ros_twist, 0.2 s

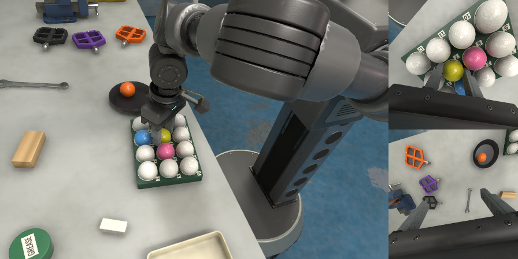R 553 -308 314, 0 0 -100, 0 100 0, 110. L 459 49 35, 0 0 -100, 79 62 0, 40. Camera 603 479 548, -32 -61 -73, -93 34 13

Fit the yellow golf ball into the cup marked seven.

right_twist: {linear: {x: 0.000, y: 0.000, z: 0.000}, angular: {x: 0.00, y: 0.00, z: 0.00}}
right_gripper: {position: 0.110}
left_twist: {linear: {x: 0.000, y: -0.002, z: -0.001}, angular: {x: 0.00, y: 0.00, z: 0.00}}
left_gripper: {position: 0.053}
